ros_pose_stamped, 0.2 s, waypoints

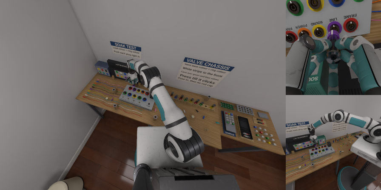R 716 280 201, -1 0 -100, 100 4 -1, 21, tips 0 -18 146, 17 -6 146, 11 15 146, -11 15 146, -18 -6 146. Base. Camera 15 188 1016, 55 -1 -84, -2 -100 0
pose: {position: {x: 0.7163, y: 0.2805, z: 0.2011}, orientation: {x: -0.692, y: -0.722, z: 0.004, w: 0.000}}
gripper: {position: 0.0214}
thumb: {thumb_x: 0.0000, thumb_y: -0.0185, thumb_z: 0.1459}
index: {index_x: 0.0175, index_y: -0.0058, index_z: 0.1460}
middle: {middle_x: 0.0113, middle_y: 0.0154, middle_z: 0.1457}
ring: {ring_x: -0.0109, ring_y: 0.0151, ring_z: 0.1456}
little: {little_x: -0.0176, little_y: -0.0057, little_z: 0.1461}
base: {forward: 0.0000, left: 0.0000, turn_left: 0.000}

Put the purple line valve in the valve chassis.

pose: {position: {x: 0.7178, y: 0.2856, z: 0.1866}, orientation: {x: -0.691, y: -0.723, z: 0.001, w: 0.000}}
gripper: {position: 0.0064}
thumb: {thumb_x: 0.0000, thumb_y: -0.0045, thumb_z: 0.1380}
index: {index_x: -0.0019, index_y: 0.0009, index_z: 0.1337}
middle: {middle_x: -0.0006, middle_y: -0.0007, middle_z: 0.1347}
ring: {ring_x: 0.0004, ring_y: -0.0009, ring_z: 0.1338}
little: {little_x: 0.0023, little_y: -0.0014, little_z: 0.1341}
